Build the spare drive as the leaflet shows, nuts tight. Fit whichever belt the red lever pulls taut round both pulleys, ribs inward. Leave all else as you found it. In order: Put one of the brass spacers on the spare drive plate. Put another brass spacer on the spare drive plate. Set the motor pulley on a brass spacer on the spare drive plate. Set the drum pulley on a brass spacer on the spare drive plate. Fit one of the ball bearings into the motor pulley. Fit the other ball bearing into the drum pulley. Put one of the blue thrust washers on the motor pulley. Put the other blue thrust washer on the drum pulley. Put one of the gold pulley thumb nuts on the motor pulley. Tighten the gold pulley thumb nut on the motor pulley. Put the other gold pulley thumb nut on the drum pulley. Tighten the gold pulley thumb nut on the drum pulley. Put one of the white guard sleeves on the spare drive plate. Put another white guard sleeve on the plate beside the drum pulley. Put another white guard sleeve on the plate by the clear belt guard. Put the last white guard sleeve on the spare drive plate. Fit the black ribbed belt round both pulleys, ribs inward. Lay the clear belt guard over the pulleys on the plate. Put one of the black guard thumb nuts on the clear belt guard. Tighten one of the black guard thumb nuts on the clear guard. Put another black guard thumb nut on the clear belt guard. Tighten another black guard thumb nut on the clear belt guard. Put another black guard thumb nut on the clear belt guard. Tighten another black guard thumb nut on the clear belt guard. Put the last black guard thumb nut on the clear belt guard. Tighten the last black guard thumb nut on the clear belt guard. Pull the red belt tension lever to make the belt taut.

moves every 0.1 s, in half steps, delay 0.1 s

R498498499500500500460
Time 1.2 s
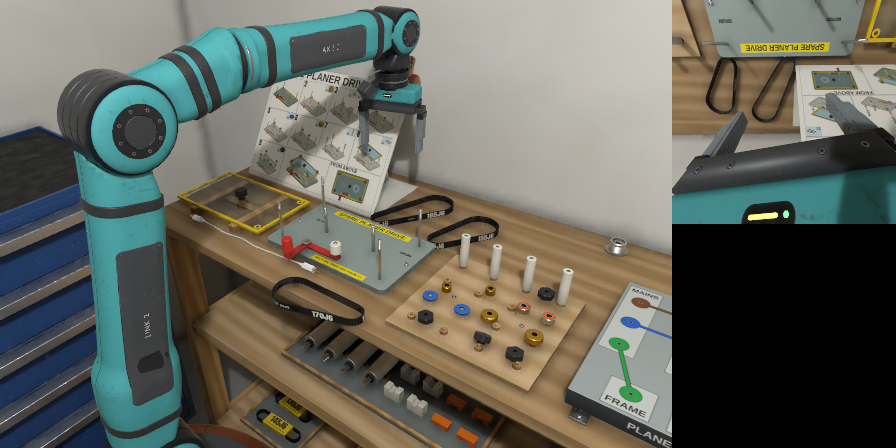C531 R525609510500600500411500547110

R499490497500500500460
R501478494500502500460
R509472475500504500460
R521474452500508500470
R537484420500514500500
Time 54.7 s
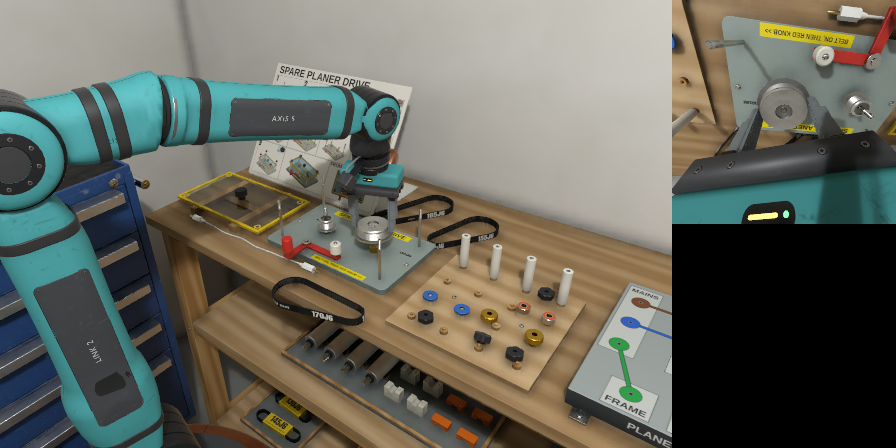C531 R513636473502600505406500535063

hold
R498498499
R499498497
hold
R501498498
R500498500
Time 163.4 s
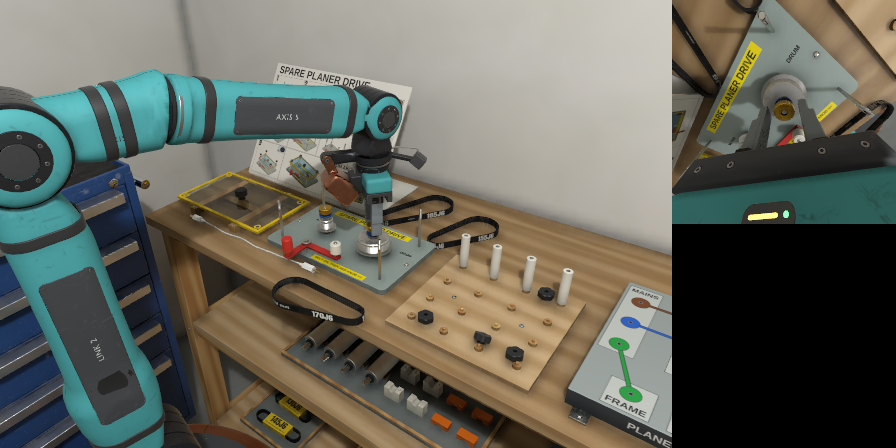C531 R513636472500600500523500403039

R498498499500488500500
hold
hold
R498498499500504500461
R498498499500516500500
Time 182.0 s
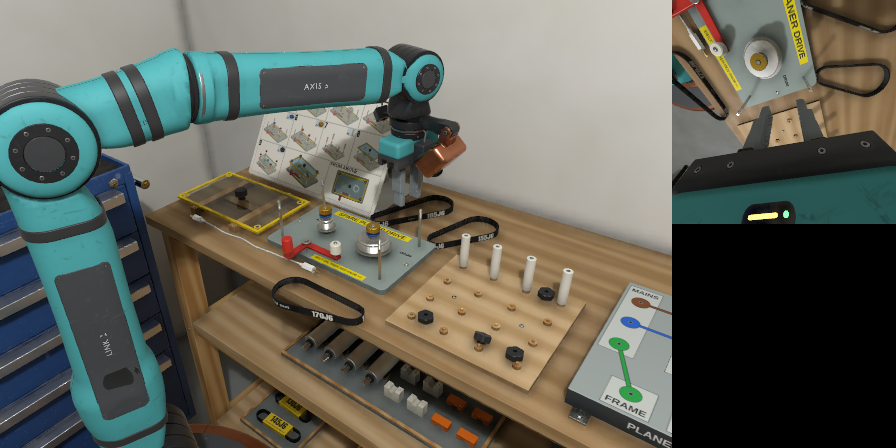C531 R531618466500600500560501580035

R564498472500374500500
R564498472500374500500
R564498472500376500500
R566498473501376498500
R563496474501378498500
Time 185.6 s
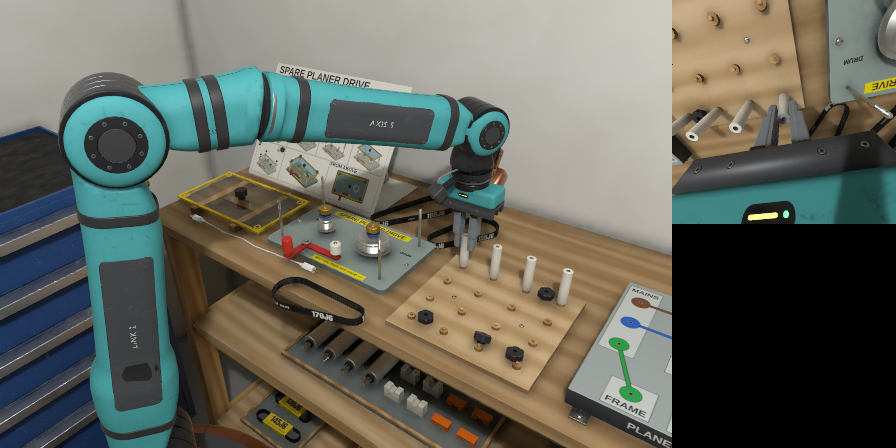C531 R555638456500600500424500564015

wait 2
R497482501
R497462501
R497426501
R496394500
R490368506
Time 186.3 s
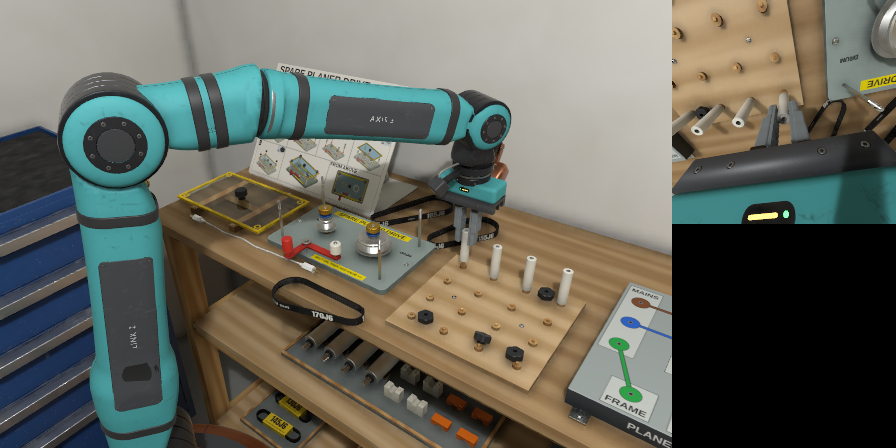C531 R555632457500600500424500564015

R479360516
R454380540
R431410564
R414446582
R410474584
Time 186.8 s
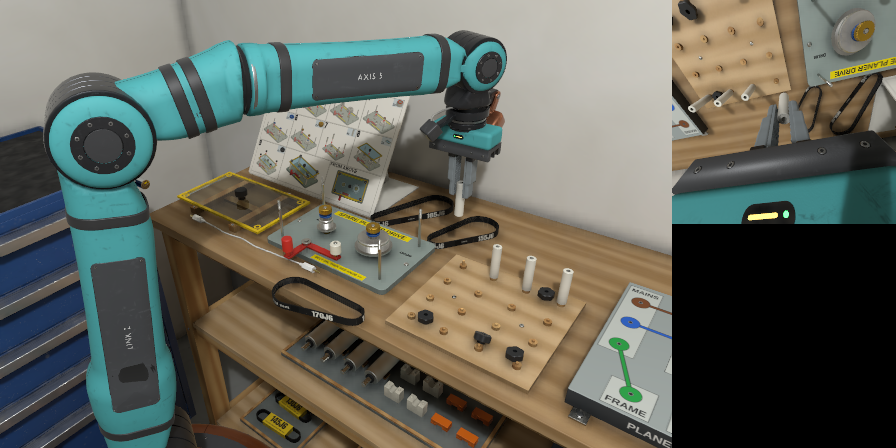C531 R550611461500600500424500565015

R425502570
R446520550
R468534528
R483540513
R493530505
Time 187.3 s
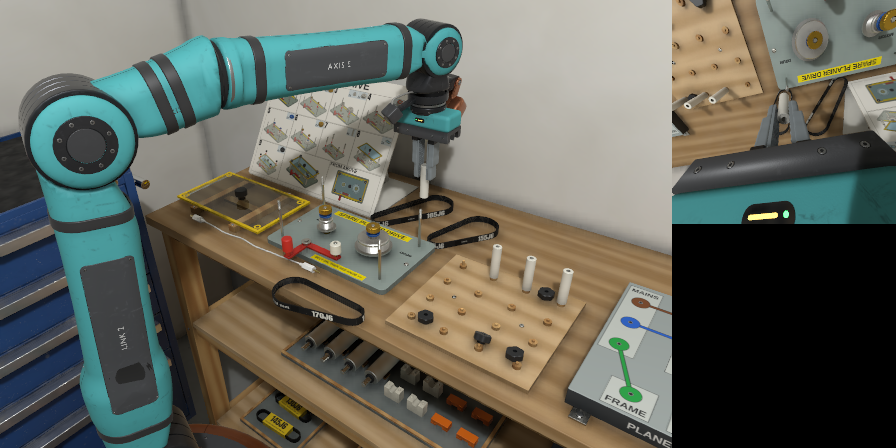C531 R537611474500600500424500564015

hold
hold
hold
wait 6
R497506498
R496514500498500499500
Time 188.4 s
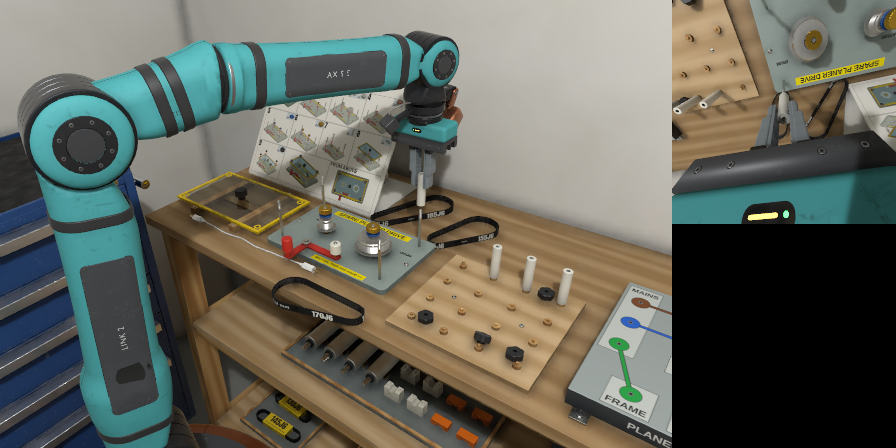C531 R536615475500600500424500564015

R496524500
R497526501
R498530499
R498530499
R498524499
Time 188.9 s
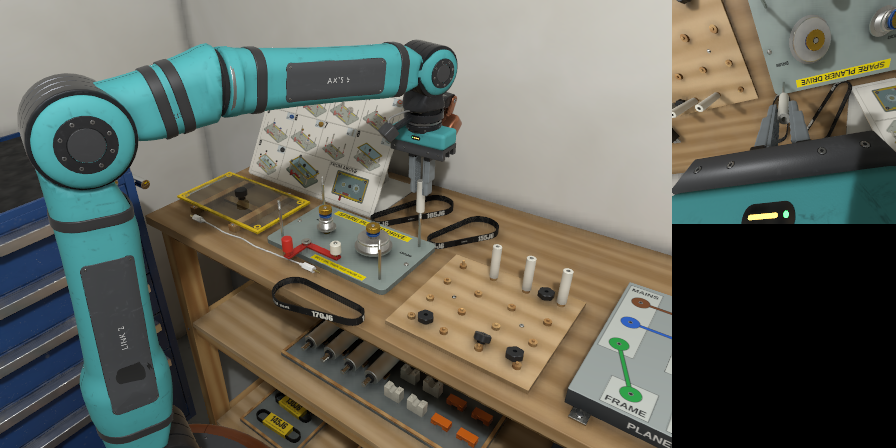C531 R536620475500600500424501564015

hold
R497506501
R496500500
hold
R497498498
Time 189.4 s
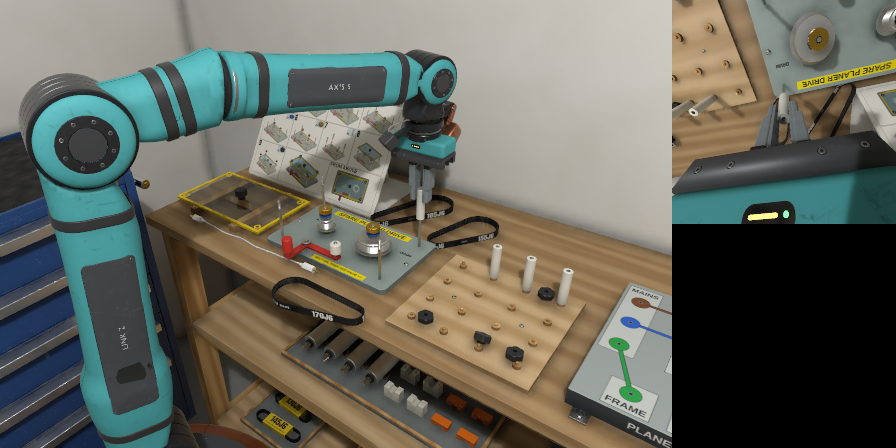C531 R536623475500600499424501564015

R498498496
R499498497
hold
R500498500
R497500501
R497502501
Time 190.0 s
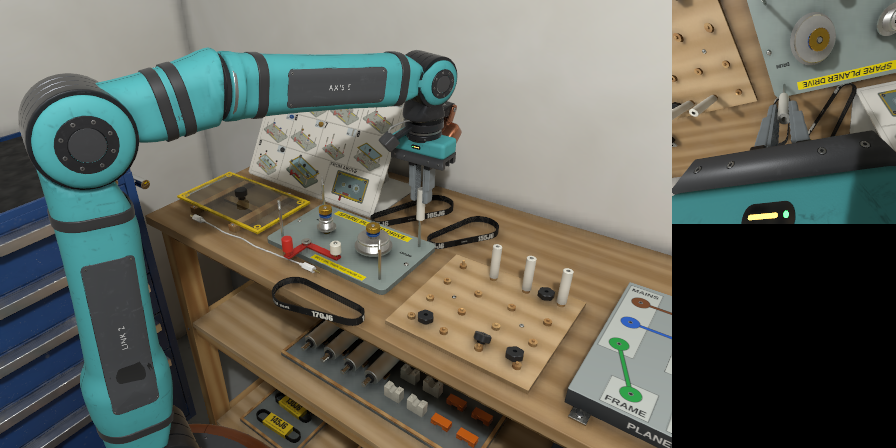C531 R536623475500600500424501564015

hold
hold
hold
hold
R497512498
R497526498
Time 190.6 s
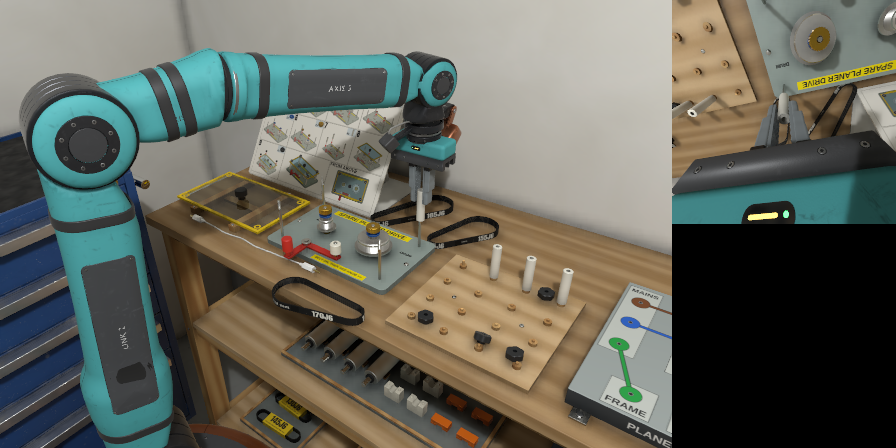C531 R536623475500600500424501564015

R497544498
R498556499
R498564499
R498564499
R498552499
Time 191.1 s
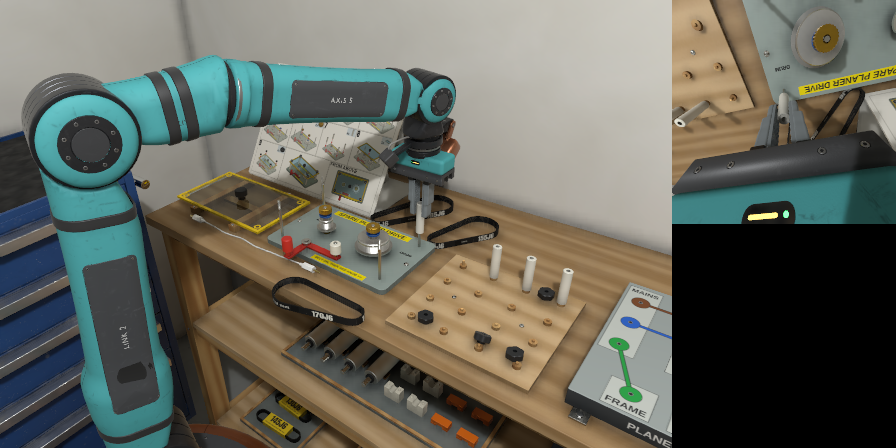C531 R536632475500600499424501564015

R498536499
hold
R496508500
hold
hold
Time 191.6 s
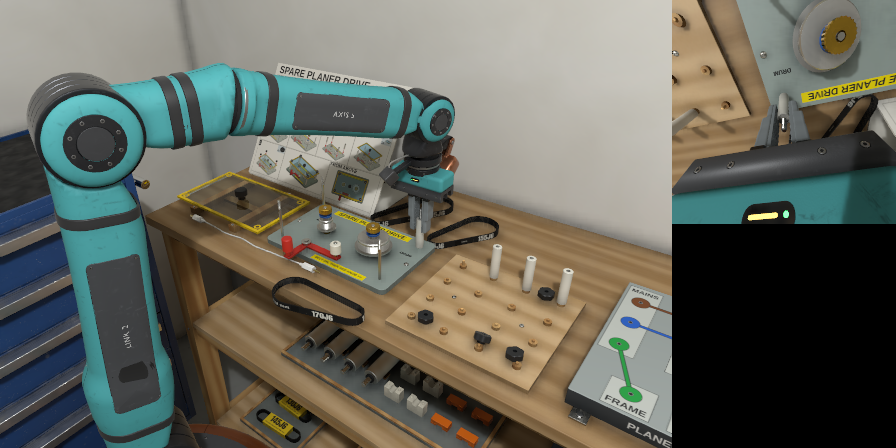C531 R536639475500600500424501564015

R497498501500500500515
R498490499
R498462499
R499428497
R505392491
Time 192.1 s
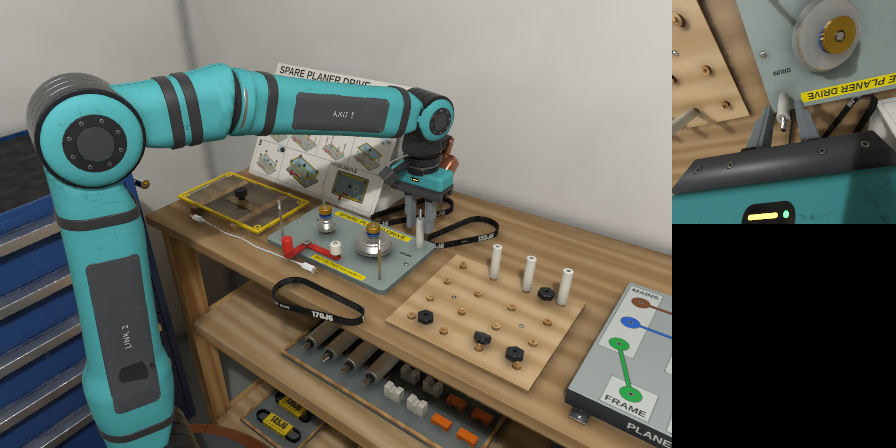C531 R536638475500600499424501564030

R515376481
R544388456
R570418430
R599454404
R614478390
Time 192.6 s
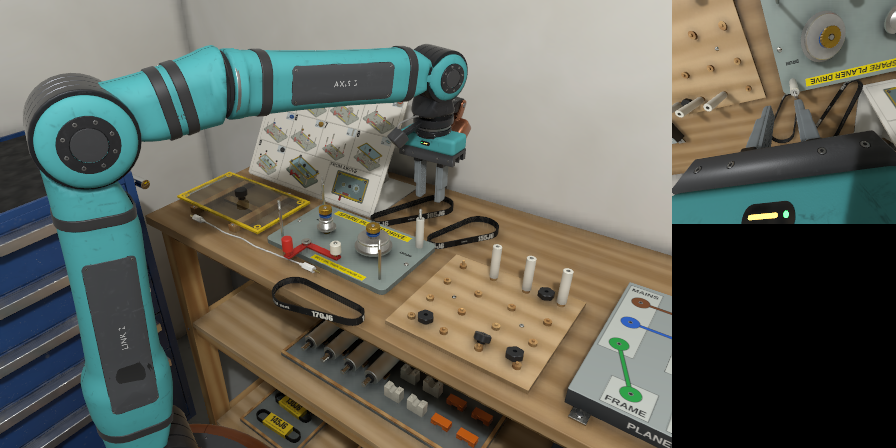C531 R542618470501600500424501564030

R615490388
R605502397
R579524419
R553548443
R528562468
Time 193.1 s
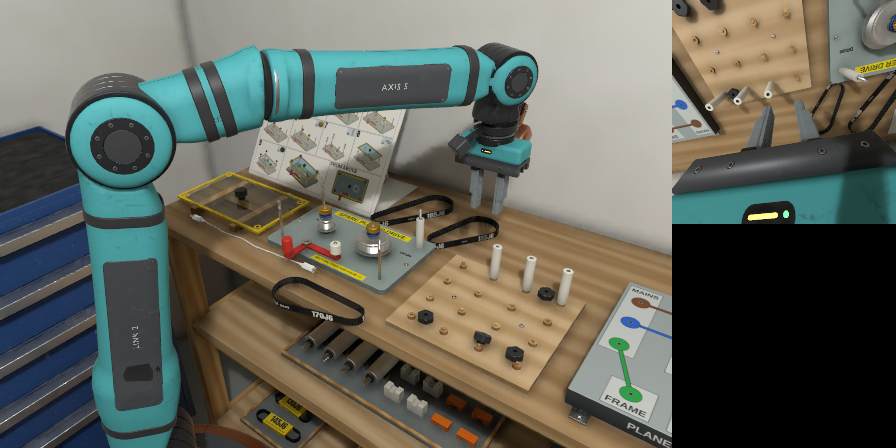C531 R564617449500600500424500565030

R512560486
R503542495
hold
R497506498
hold
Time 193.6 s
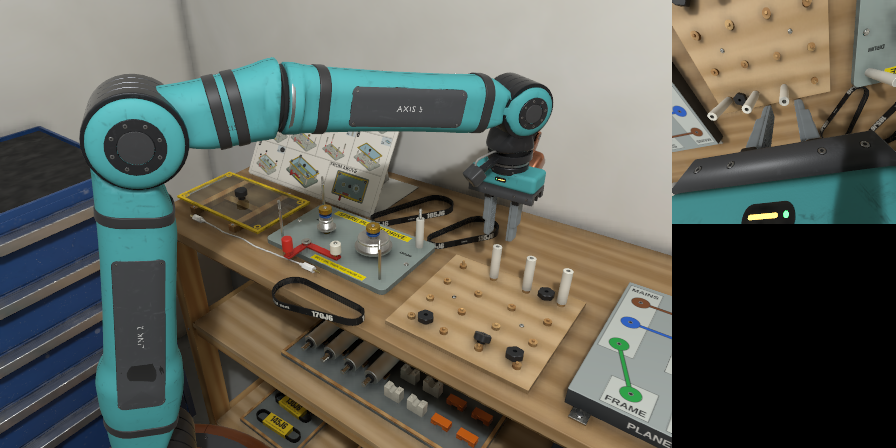C531 R567627446500600500424500565030

hold
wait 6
R497512501
R497526501
R497542501
R498548499
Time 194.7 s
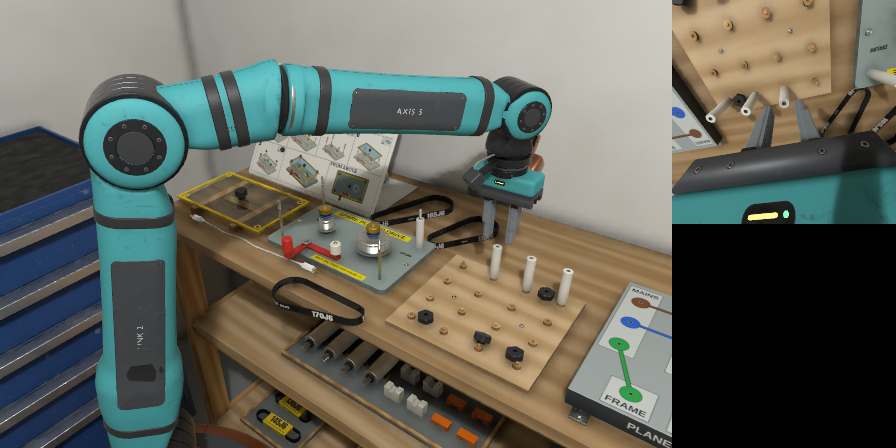C531 R567629447501600500424501564030

R498548499
R498540499
R498526499
hold
hold
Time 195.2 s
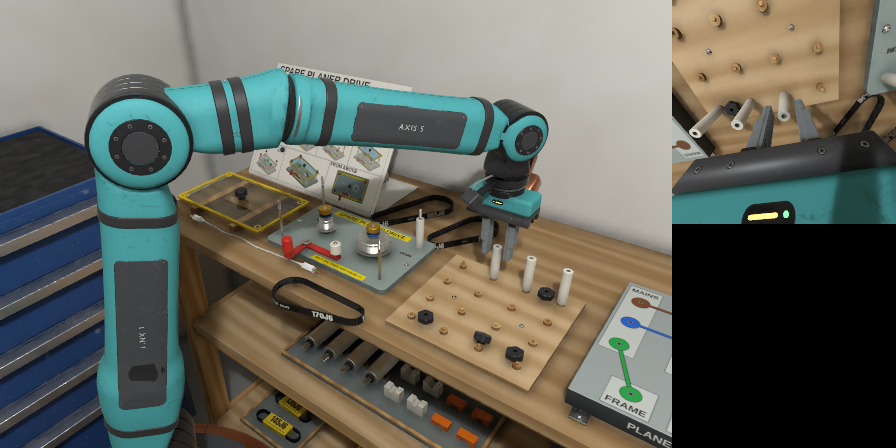C531 R567638447500600500424501564030

hold
hold
R498498499500500500470
hold
hold
hold
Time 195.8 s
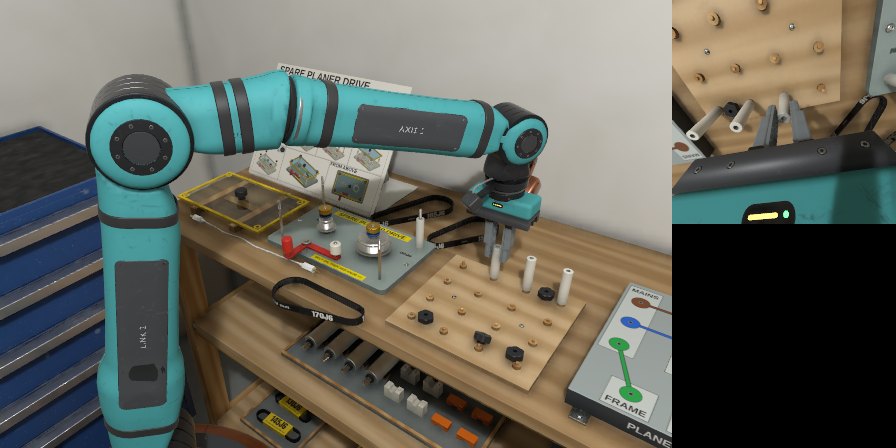C531 R567638446500600500424501564015

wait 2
R496480500
R496456500
R496414500
R491376499
R467354502
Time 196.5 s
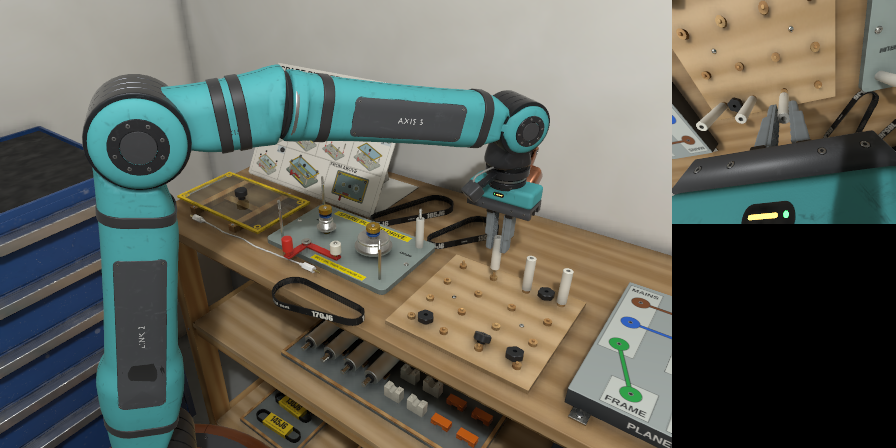C531 R567629447501600500424501564015

R434354503
R389386505
R355424507
R332462507
R322484509
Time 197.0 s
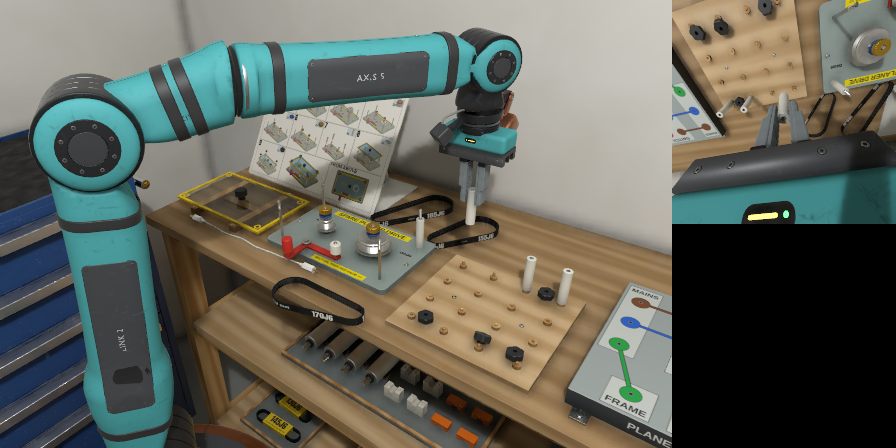C531 R550609447501600499424501564015

R325494508
R335498507
R367508507
R403520504
R443536502
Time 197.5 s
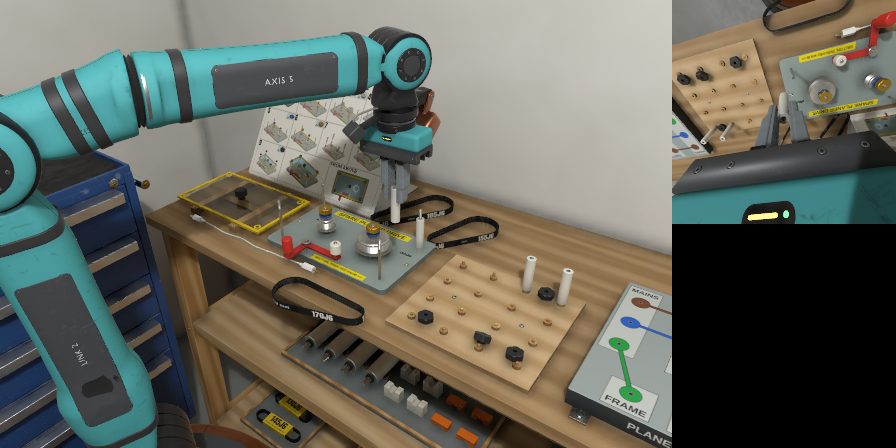C531 R518608449501600499424501564015

R472542500
R489534498
hold
hold
hold
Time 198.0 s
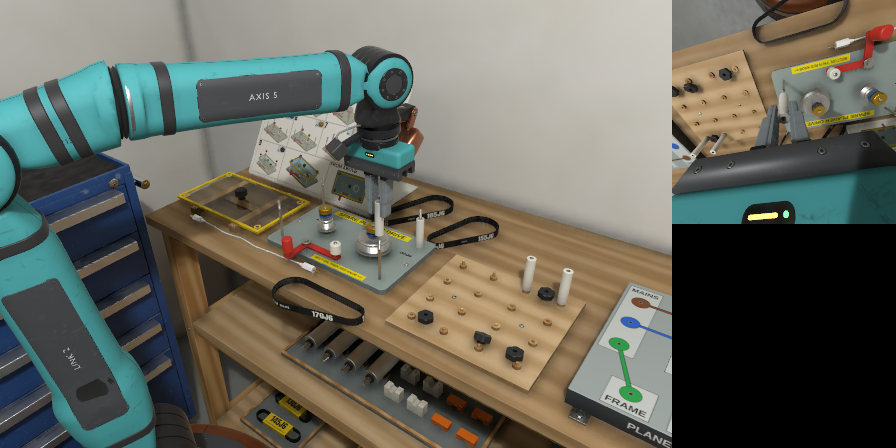C531 R514614449500600499424501565015

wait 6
R498506499
R497514498
R497522498
R497526498
R498528499
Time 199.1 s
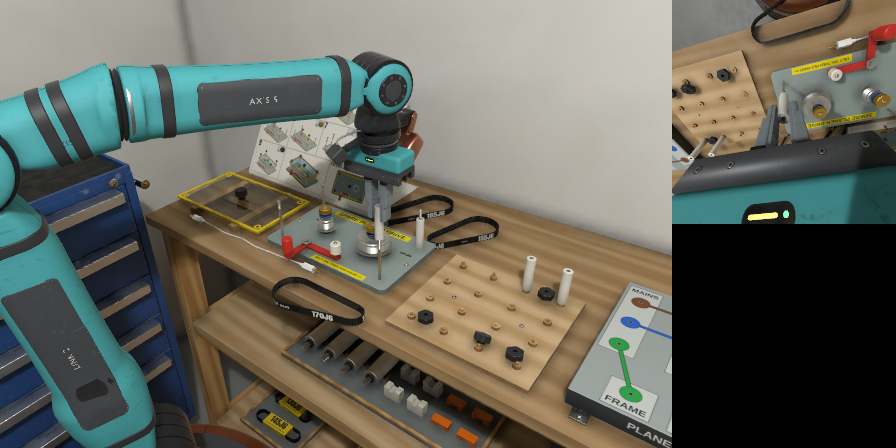C531 R514617449500600499424501564015

R498530499502500501500
R500522500
R498514499
hold
hold
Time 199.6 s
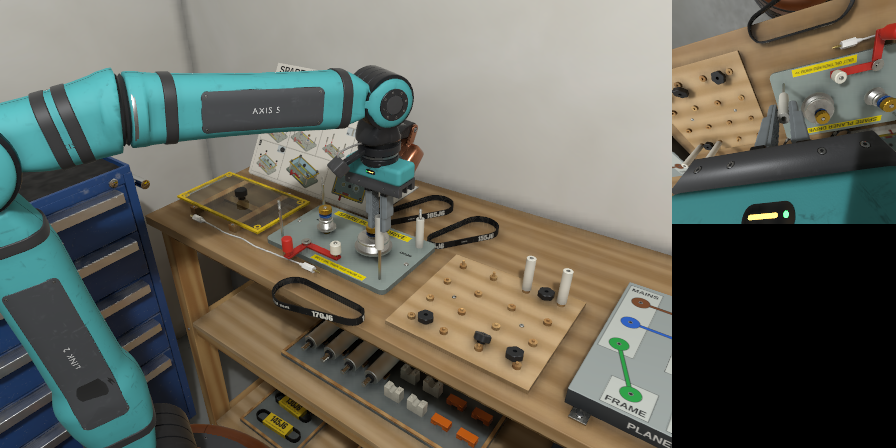C531 R514622449500600500424500565015

R497500498
hold
R498500496
R499500497
R501500498
hold
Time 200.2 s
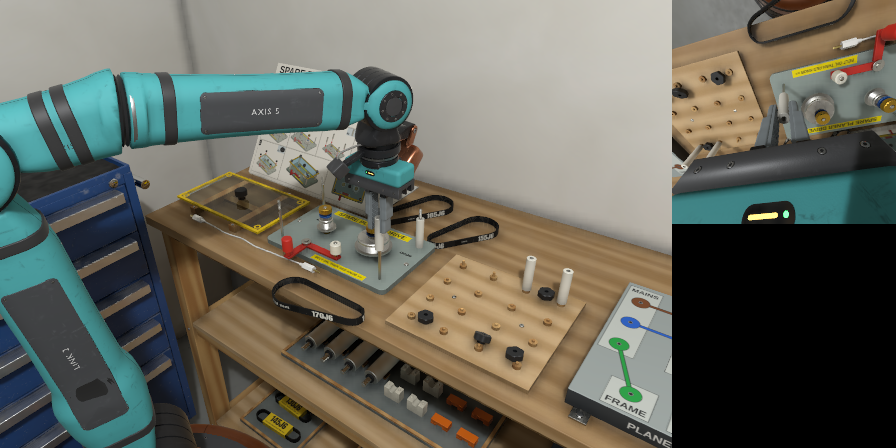C531 R514622449500600500424500564015

R500502500
R497502501
hold
hold
hold
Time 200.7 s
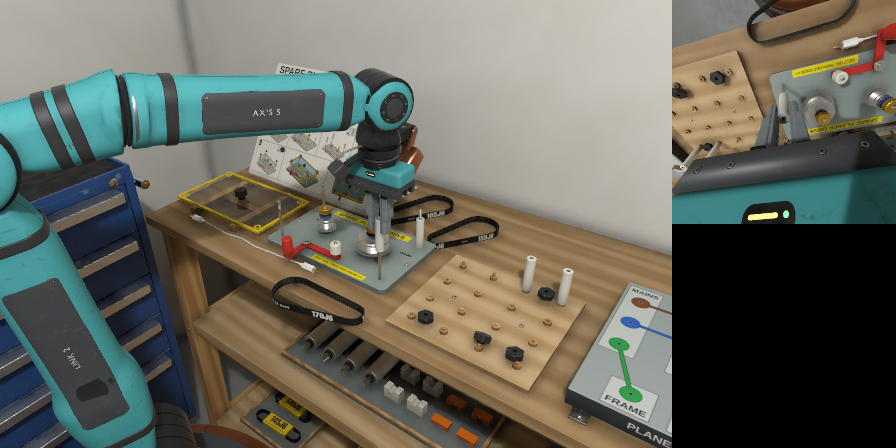C531 R514623449500600500424500565015

R497512498
R497526498
R498544499
R498556499
R498564499
R498564499
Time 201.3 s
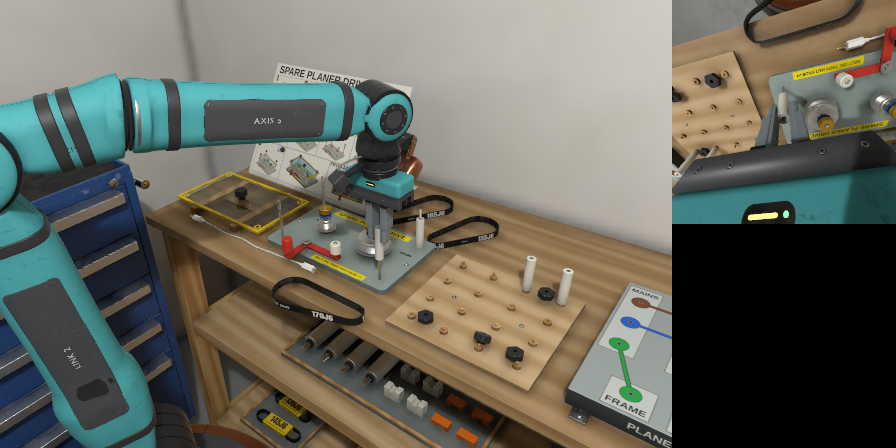C531 R514628449500600500424500565015

R498554499
R498538499
R498520499
hold
hold
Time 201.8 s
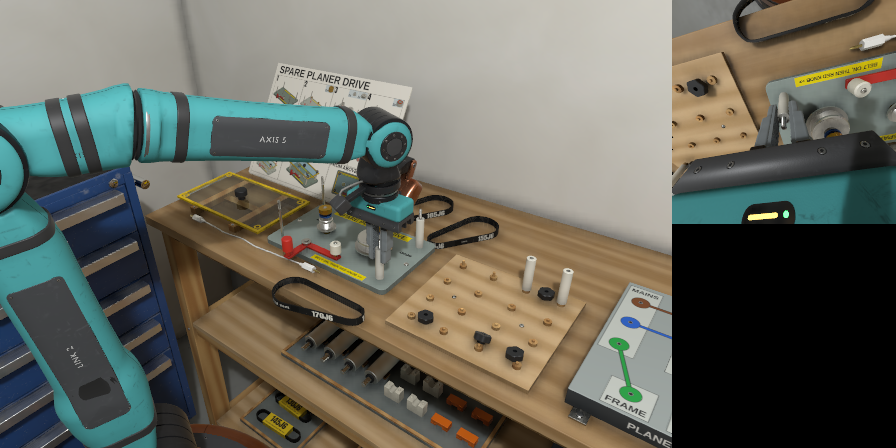C531 R514638449500600500424500565015

hold
hold
R498496499500500500515
R498488499
R498464499
R499436497
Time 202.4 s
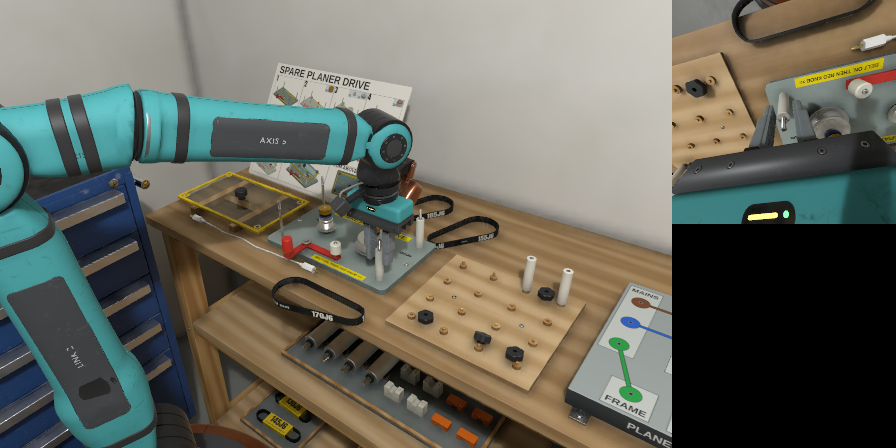C531 R514638449500600500424500565030

R507404495
R525388493
R558402487
R594428480
R629460473
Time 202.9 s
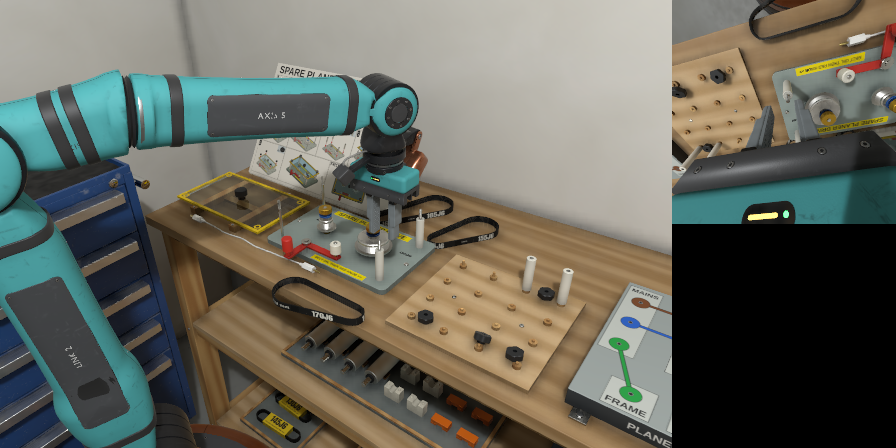C531 R517623448500600500424500564030

R652482468
R663494465
R668498465
R669500463
R666500464
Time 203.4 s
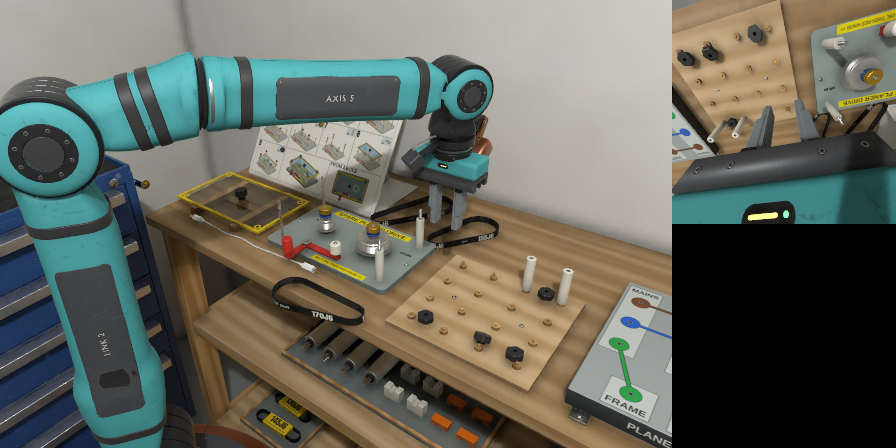C531 R545618443499600500424499565030

R652500468
R632502472
R595514479
R562532485
R530544492
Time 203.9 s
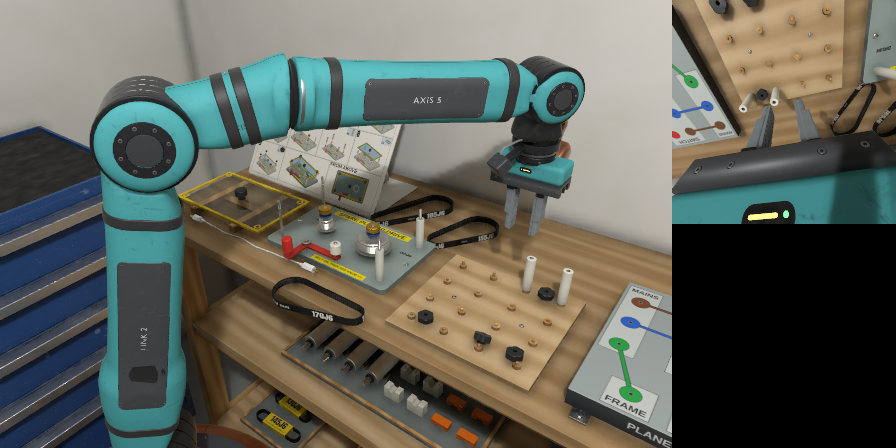C531 R574619437499600500424499565030

R511548497
R503536499
hold
hold
hold
